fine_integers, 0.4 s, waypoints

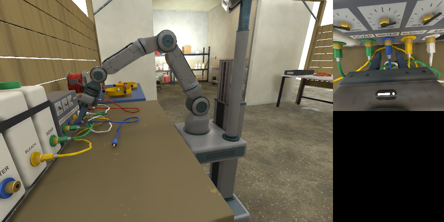R 677 37 104, 50 3 -87, 3 -100 -1, 42. Base. Camera 410 800 350, -19 -93 -32, -98 21 -3
67665,3727,10435,-30177,-464,-8050,4170,0,0,0

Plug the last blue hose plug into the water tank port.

64312,5093,12757,-29195,-4364,-7868,4170,6,0,-1
